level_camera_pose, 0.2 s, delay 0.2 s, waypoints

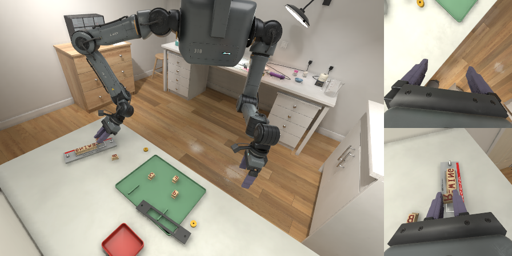R -425 705 726, -63 66 -41, -63 -13 76, 25. L 272 603 468, -11 99 -8, 14 10 98, 94. Base. Camera 1580, 6 63 78, 100 -10 0
R394676431437566459437487576025 L568651367489599492514510598094 B500500500

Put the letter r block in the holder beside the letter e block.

R392677434434567465443486581021
